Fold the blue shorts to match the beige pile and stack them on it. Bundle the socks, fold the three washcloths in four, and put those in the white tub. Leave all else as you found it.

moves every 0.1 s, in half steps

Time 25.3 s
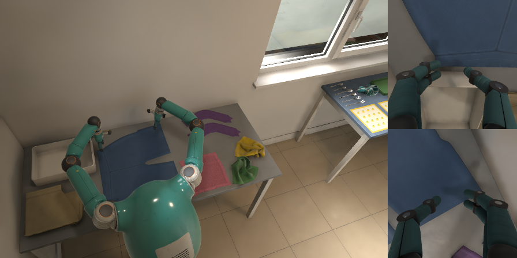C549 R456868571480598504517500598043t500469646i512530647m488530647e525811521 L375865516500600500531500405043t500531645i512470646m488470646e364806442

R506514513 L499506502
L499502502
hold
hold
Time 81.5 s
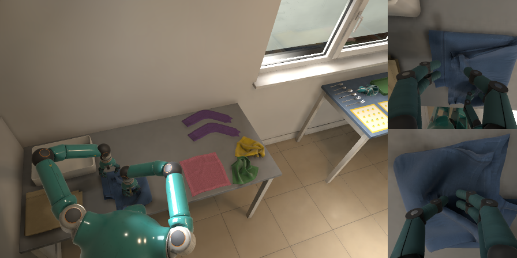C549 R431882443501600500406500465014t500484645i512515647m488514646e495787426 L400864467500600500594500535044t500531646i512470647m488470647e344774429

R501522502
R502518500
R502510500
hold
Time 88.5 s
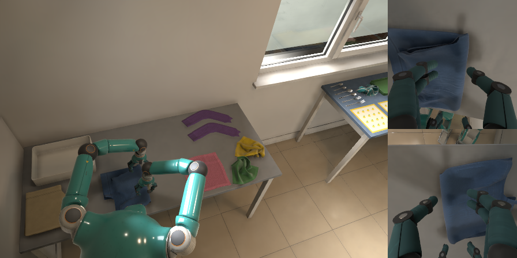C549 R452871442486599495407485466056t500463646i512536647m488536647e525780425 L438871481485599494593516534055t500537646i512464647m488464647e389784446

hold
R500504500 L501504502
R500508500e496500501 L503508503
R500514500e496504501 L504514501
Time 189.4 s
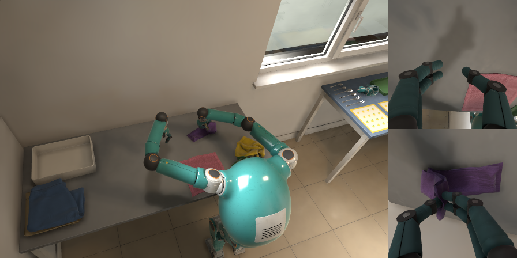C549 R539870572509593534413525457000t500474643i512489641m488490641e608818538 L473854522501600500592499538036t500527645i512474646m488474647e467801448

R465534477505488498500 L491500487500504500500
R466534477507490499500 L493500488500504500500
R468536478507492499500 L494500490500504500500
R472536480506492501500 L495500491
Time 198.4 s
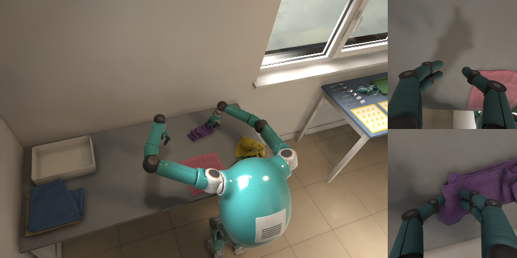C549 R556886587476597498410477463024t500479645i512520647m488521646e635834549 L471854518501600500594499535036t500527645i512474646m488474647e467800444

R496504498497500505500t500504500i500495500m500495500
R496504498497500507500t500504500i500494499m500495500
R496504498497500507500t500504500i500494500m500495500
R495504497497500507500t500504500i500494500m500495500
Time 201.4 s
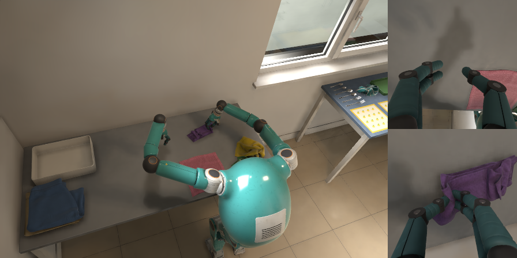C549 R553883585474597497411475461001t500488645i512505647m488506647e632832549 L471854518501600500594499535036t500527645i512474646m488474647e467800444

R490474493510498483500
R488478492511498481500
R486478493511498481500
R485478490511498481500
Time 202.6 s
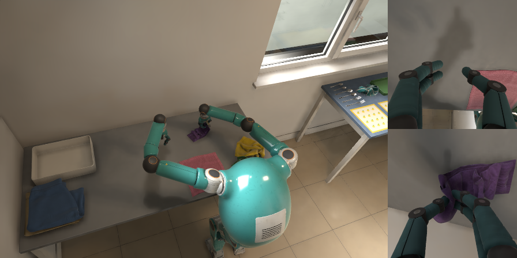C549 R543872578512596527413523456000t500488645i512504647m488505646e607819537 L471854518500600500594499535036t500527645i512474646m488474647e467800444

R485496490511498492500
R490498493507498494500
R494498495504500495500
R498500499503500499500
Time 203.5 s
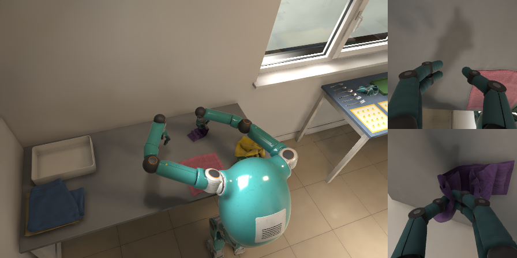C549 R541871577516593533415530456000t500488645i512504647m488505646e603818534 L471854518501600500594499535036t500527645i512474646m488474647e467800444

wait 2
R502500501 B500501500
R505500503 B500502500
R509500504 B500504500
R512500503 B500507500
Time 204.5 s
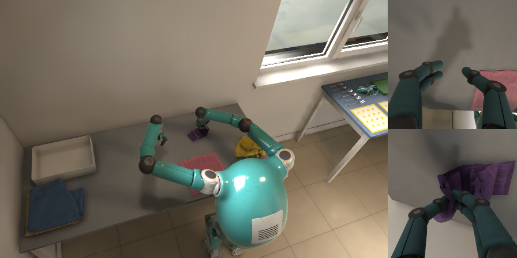C549 R541871577516593533415530456000t500488645i512504647m488505646e604819537 L466854516501600500594499535036t500527645i512474646m488474647e462800442

R526500510498500499500e526494519 B500514500
R527500508 B500515500
R529500509 B500515500
R531500510 B499516500
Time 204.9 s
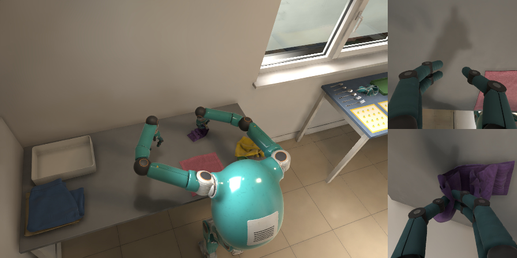C549 R541871577516593533415530456000t500488645i512504647m488505646e604819539 L460854514501600500594499535036t500527645i512474646m488474647e456800440

R532500511 B499516500
R531500510 B500516500
R530500512 B500516500
R530502512 B500516500
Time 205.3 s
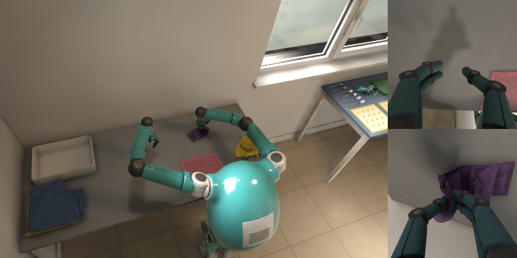C549 R541871577516593533415530456000t500488645i512504647m488505646e605819540 L453855512501600500594499535036t500527645i512474646m488474647e449800437

R529502509 B500515500
R527500508 B500514500
R524500509 B500513500
R523500509 B500512500
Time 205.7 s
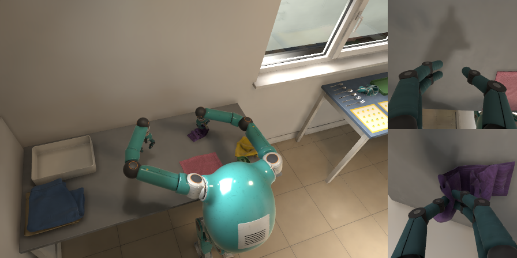C549 R541871577516593533415530456000t500488645i512504647m488505646e605820540 L448854510501600500594499535036t500527645i512474646m488474647e444800435

R519500507 B500510500
R517500506 B500509500
R514500504 B500507500
R509500504 B500505500
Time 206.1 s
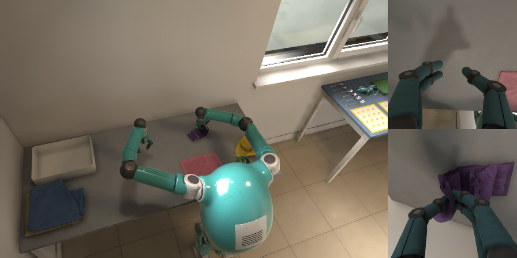C549 R541871577516593533415530456000t500488645i512504647m488505646e605820540 L444855508501600500594499535036t500527645i512474646m488474647e440800434

R505500503 B500503500
hold
R502500501
hold
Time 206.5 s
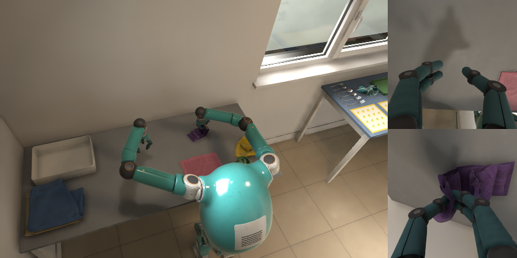C549 R541871577516593533415530456000t500488645i512504647m488505646e605820540 L444854508501600500594499535036t500527645i512474646m488474647e439800433

hold
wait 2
R496500498501500498500
R492500494502500496500
R489502490503500493500
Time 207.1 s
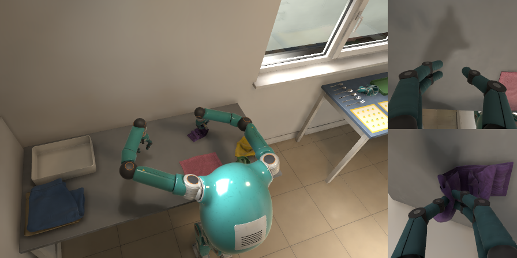C549 R540871576518593534416532456000t500488645i512504647m488505646e603820540 L444854508501600500594499535036t500527645i512474646m488474647e439800434

R487502490504500491500
R484504488504498491500
R482504487504498491500
R482504487503498488500
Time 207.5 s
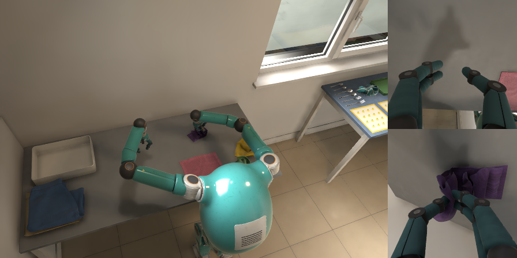C549 R537872574524590537419539456000t500488645i512504647m488505646e597820537 L444854508501600500594499535036t500527645i512474646m488474647e439800434

R482506487503500488500
R482508487505500489500
R482508487504498491500
R482508487504498491500
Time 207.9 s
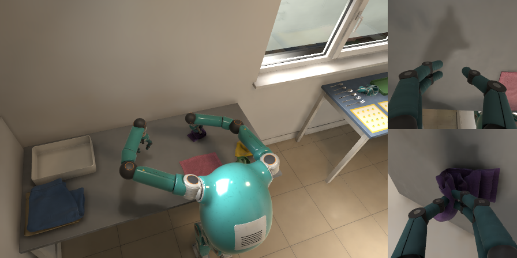C549 R533874571530587539423546457000t500488645i512504647m488505646e590821534 L444854508501600500594499535036t500527645i512474646m488474647e439800434

R484510488504498491500
R484510488504498491500
R484510488503498493500
R485512489503498493500
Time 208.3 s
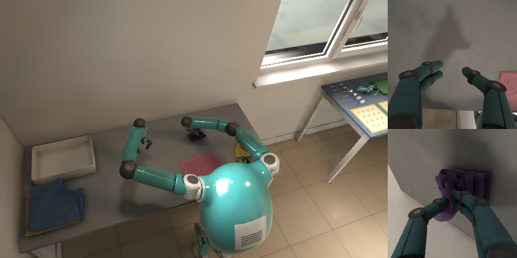C549 R530876568535584542426552457000t500488645i512504647m488504646e583822530 L444854508501600500594499535036t500527645i512474646m488474647e439800434

R485514489503498493500
R487514490503498493500
R489512490503498493500
R492510494
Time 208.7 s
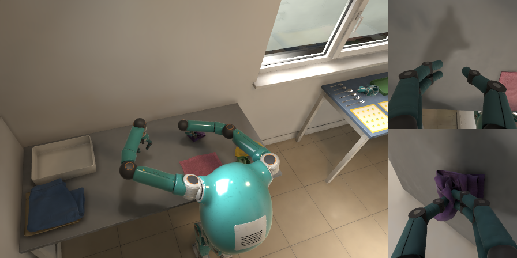C549 R527879566539581545430557458000t500488645i512504647m488504646e578824526 L444854508501600500594499535036t500527645i512474646m488474647e439800434

R494508495502500496500
R497506496499500497500
hold
R500500500
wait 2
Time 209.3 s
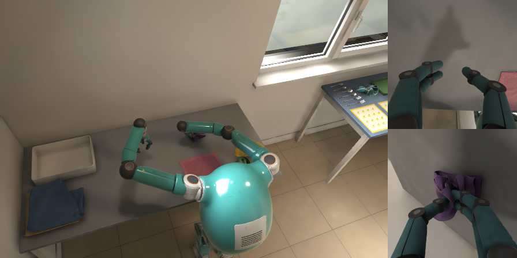C549 R527880565540580544431558457000t500488645i512504647m488504646e576824524 L444854508501600500594499535036t500527645i512474646m488474647e439800433

R495500497499500502500
R490500493498500504500
R488500492498498504500
R490500493498498504500
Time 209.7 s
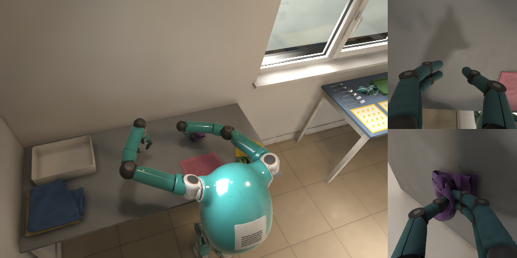C549 R525880564538582544430556456000t500488645i512504647m488504646e576824524 L444854508501600500594499535036t500527645i512474646m488474647e439800433

R494500495
hold
hold
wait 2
R498500499497500501500t500527485i500480489m500482490
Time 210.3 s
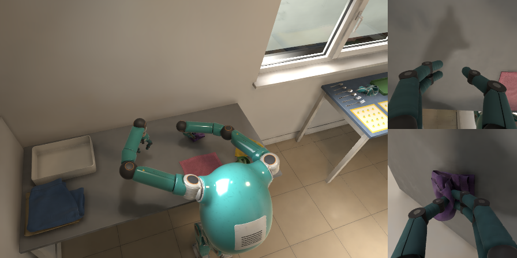C549 R524880564537582543429556456000t500488645i512504647m488504646e575824523 L444854508501600500594499535036t500527645i512474646m488474647e439800433

R497500496496500505500t500510493i500497495m500498496
R494500495495498506500t500491499i500517500m500517500
R494500495494498508500t500483500i500522500m500523500
R492500494492498512500t500480502i500524501m500523501
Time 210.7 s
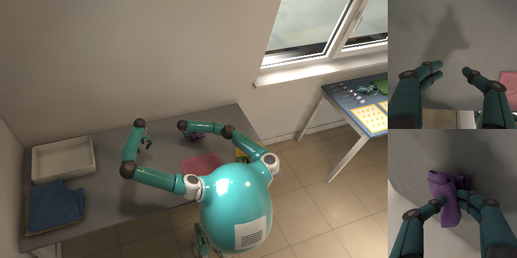C549 R523880563532586540427550453027t500477645i512520646m488521646e577824525 L444854508501600500594499535036t500527645i512474646m488474647e439800433

R492502494490498513500t500489501i500513500m500512500
R493502492490498513500t500497500i500504500m500504500
R494502495489498515500
R495502496489498515500t500501500
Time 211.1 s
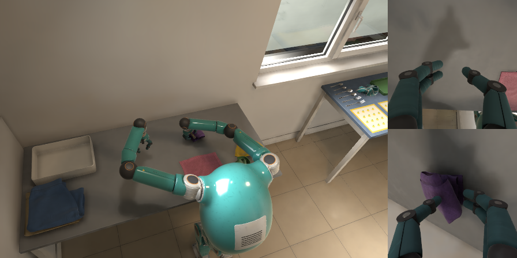C549 R521880561524591534424539449041t500470645i512528646m488529646e581824528 L444854508501600500594499535036t500527645i512474646m488474647e439800433

R496504498489498515500
R498504499489498515500
R500504500489498515500
R501504498489496515500
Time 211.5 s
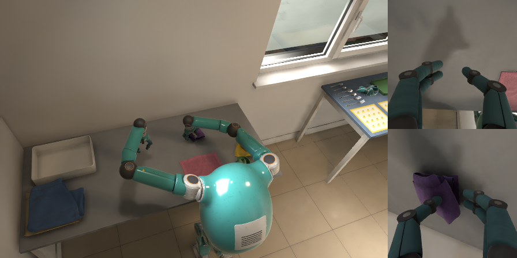C549 R520881561512596526421525444040t500471645i512528646m488529646e586826531 L444854508501600500594499535036t500527645i512474646m488474647e439800433

R500506500489496515500e528502516
R500506500489498515500
R502506501490498513500
R502506501490498513500
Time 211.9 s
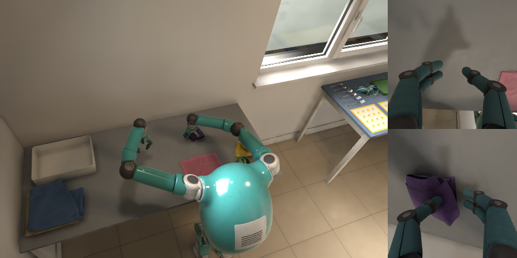C549 R520882560501598518420512441040t500471645i512528646m488529646e592827534 L444855508501600500594499535036t500527645i512474646m488474647e439800433

R500504500492498512500
R500506500493498510500
R500506500494498508500
hold
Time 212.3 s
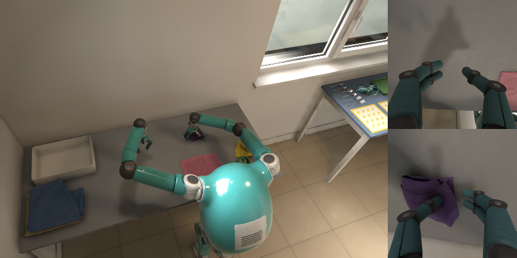C549 R520883560494599513420504440040t500471645i512528646m488529646e596829536 L444854508501600500594499535036t500527645i512474646m488474647e439800433

hold
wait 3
R500496500
R500488500497500501500
R502480501
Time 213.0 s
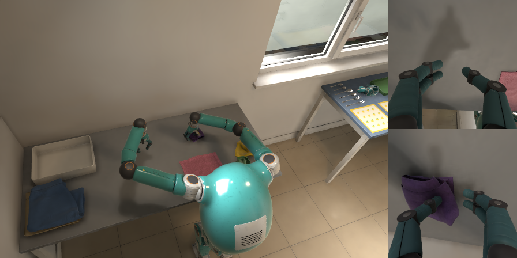C549 R520882560494599513420503440040t500471645i512528646m488529646e596829536 L444854508501600500594499535036t500527645i512474646m488474647e439800434

R502478501496500500500t500500501
R502474501496500500500
R502470501496500500500
R504468500496502500500t500500499
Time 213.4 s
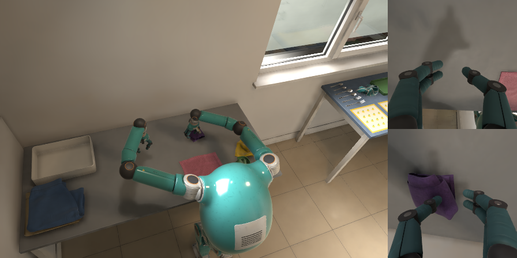C549 R520877560494599510420501440040t500471646i512528646m488529646e596826536 L444854508501600500594499535036t500527645i512474646m488474647e439800434

R508472497496504500500t500500499
R512474497498504499500
R519476498498504499500
R523480498498506499500
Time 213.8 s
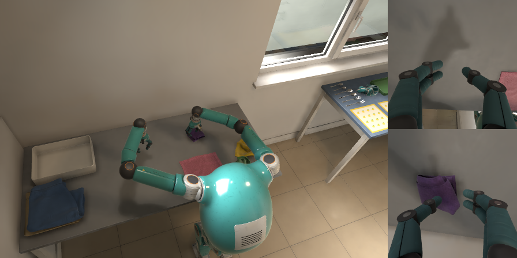C549 R523870560494600508419500442040t500471645i512528646m488529646e598824538 L444854508501600500594499535036t500527645i512474646m488474647e439800433

R526484497496506498500
R526486497498504499500
R526488497498504499500
R526490497
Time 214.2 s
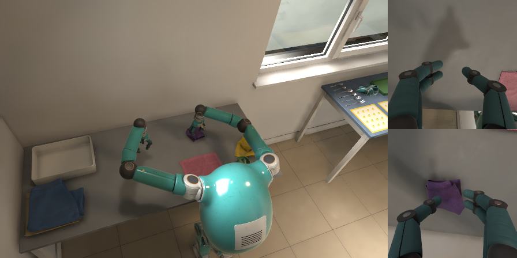C549 R529867559495600507417500445040t500471645i512528646m488529646e604823539 L444854508501600500594499535036t500527645i512474646m488474647e439800433

R524492496498504499500
R520496496
R514498498
R507498499
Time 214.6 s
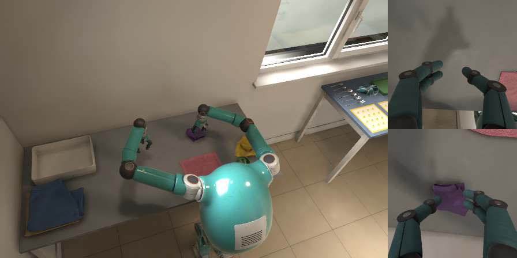C549 R533866559496600506416500446040t500471645i512528646m488529646e608824541 L444854508501600500594499535036t500527645i512474646m488474647e439800433

hold
hold
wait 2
R500498500 L500498500
R499484502e497490496 L500486500e498500499
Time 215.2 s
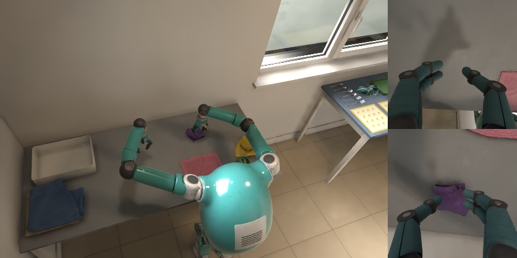C549 R533865559496600506416500446040t500471645i512528646m488529646e608823541 L444854508501600500594499535036t500527645i512474646m488474647e439800434

R499464502502500501500e494478488 L500466500502500501500e501492498
R500446500e492464480 L500448500504500502500e502478496
R501438498503500499500e491456476 L501438498e506470496
R501442498503500499500e491454473 L501442498502500501500e507470499
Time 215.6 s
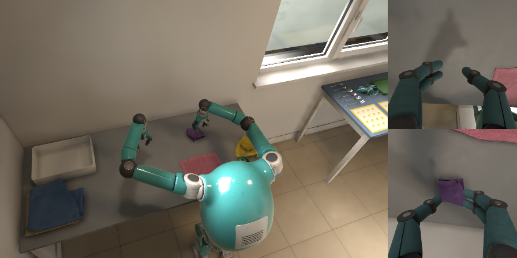C549 R533852559496600508416501446040t500471645i512528646m488529646e606816537 L444842508500600502594499535036t500527645i512474646m488474647e440796433

R500452500e492456470 L500452500e509470500
R500458500e493454468 L500460500e512468499
R500468500500500500500e492460465 L500466500e514472502
R500476500e488466459 L500474500498500499500e518478504
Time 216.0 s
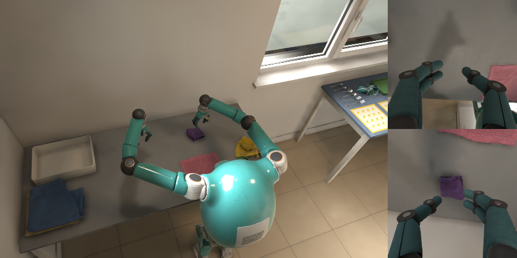C549 R533844559496600508416501446040t500471645i512528646m488529646e604806530 L444833508500600503594499535036t500527645i512474646m488474647e442789433

R500492500498500499500e482470449 L499490502496500498500e522484506
R500512500495500497500e483490461 L499510502496500500500e517498510
R500518500e490506484 L499518502496500500500
Re499514502
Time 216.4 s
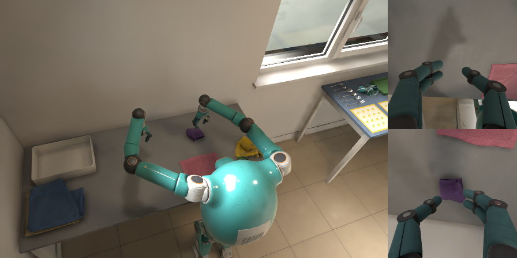C549 R534846558497600505416500446040t500471645i512528646m488529646e601803523 L444835508501600499594500535036t500527645i512474646m488474647e446789435

R498490504
hold
B499500500
B492504500
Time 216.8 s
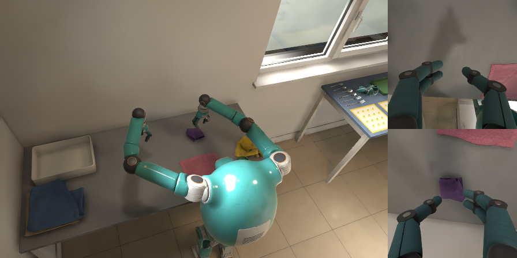C549 R533845558497600506416500446040t500471645i512528646m488529646e601803523 L444834508500600500594500535036t500527645i512474646m488474647e445788435

B478510500
B464516500
L500492487 B454520501
B452521501
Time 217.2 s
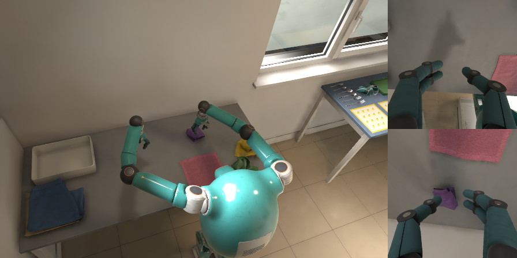C549 R532845544497600506416500446040t500471645i512528646m488529646e600803508 L442834493500600500594500535036t500527645i512474646m488474647e444788420

B456520500
B466515500
B480509500
hold
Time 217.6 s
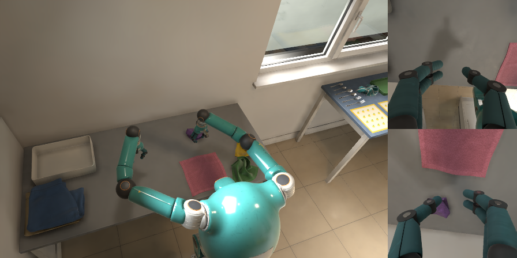C549 R531844526497600506416501446040t500471645i512528646m488529646e598803492 L441833475501600500594499535036t500527645i512474646m488474647e443788403

hold
hold
hold
hold
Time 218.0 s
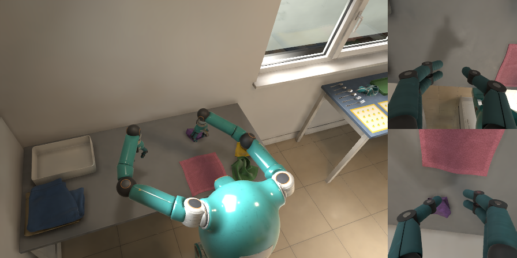C549 R531845528497600506416500446040t500471645i512528646m488529646e599803492 L441834477500600500594500535036t500527645i512474646m488474647e443788404

hold
hold
hold
E498507
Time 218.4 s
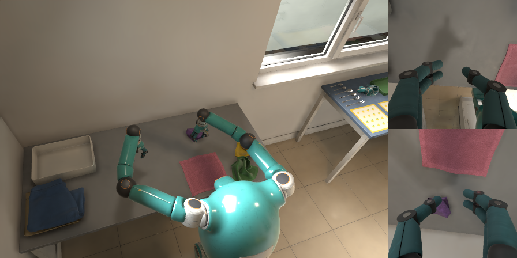C549 R531845528497600506416500446040t500471645i512528646m488529646e599803492 L441834477500600500594500535036t500527645i512474646m488474647e443788403

E492528
E484558
E478581
E476586
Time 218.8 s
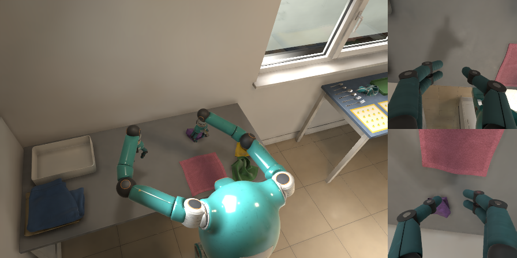C549 R531845527497600506416500446040t500471645i512528646m488529646e599803492 L441834477500600500594500535036t500527645i512474646m488474647e443788403

E481568
hold
hold
hold
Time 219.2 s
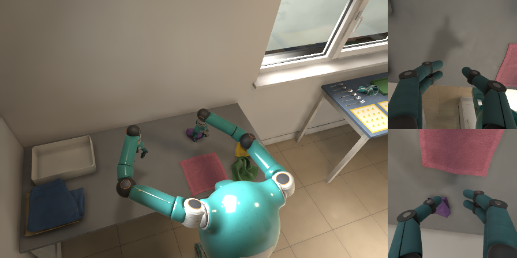C549 R531845527497600506416500446040t500471645i512528646m488529646e599803492 L441834477500600500594500535036t500527645i512474646m488474647e443788403

hold
hold
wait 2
R510504495500506500500t500498500i500502500m500501500 L515506499500506500500t500504500i500496500m500496500
R521508488500514500500 L533512496500514500500
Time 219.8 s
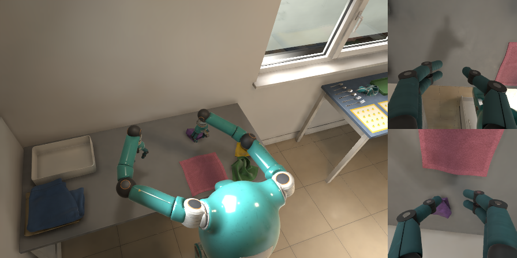C549 R532845527497600506415501448041t500471645i512528646m488529646e599804492 L442834477500600500594500534038t500528645i512473647m488473647e443788403

R532512481499522502500 L549518493500520500500
R538514475497526501500e551524513 L558520492502524501500
R546518471497530501500e558514515 L566524491502528501500
R548520470498534499500e564504515 L573528489500532500500
